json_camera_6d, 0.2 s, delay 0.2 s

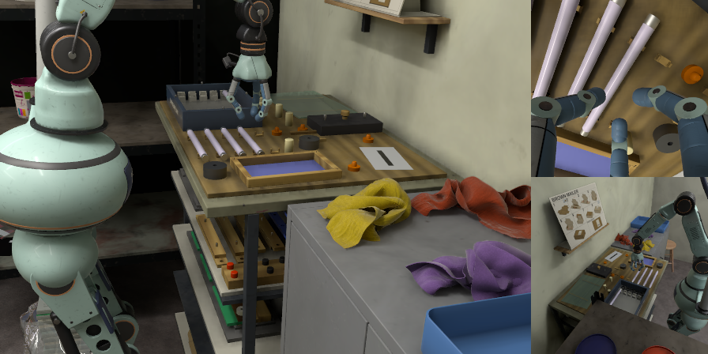R -35 -159 1490, -3 93 38, 96 -8 27, 33, tips 0 -25 147, 21 12 146, -21 12 146. Base. Camera 495, 3 -93 -37
{"arm": {"position": [-0.035, -0.159, 1.490], "rotation": [-0.283, -0.371, 0.885, 0.959, -0.080, 0.273], "gripper": 0.033, "thumb": [0.000, -0.025, 0.147], "index": [0.021, 0.012, 0.146], "middle": [-0.021, 0.012, 0.146]}, "base": [0.000, 0.000, 0.000]}

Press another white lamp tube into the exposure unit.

{"arm": {"position": [-0.034, -0.141, 1.490], "rotation": [-0.283, -0.363, 0.888, 0.959, -0.080, 0.273], "gripper": 0.033, "thumb": [0.000, -0.025, 0.147], "index": [0.020, 0.011, 0.146], "middle": [-0.021, 0.012, 0.147]}, "base": [0.000, 0.000, 0.000]}
